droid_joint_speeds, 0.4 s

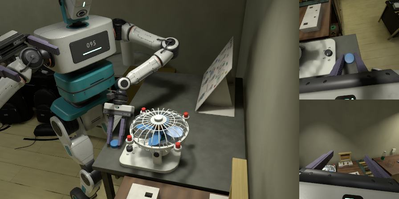R joints 31 62 39 136 -101 88 32, 414 -350 501, 96 22 -15, 20 -97 -14, 128. L joints 79 16 -109 114 -140 48 55, 374 -121 23, 28 -56 -78, -90 -44 0, 41. Torso joints 347. Base. Camera 1085 -592 773, -60 59 -54, 73 68 -6

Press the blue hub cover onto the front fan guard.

[0.00, 0.00, 0.00, 0.00, 0.00, 0.00, 0.00, 0.00, 0.10, 0.02, 0.07, 0.07, 0.14, 0.05, -0.03, 0.76, 0.000, 0.000, 0.000, 0.000]
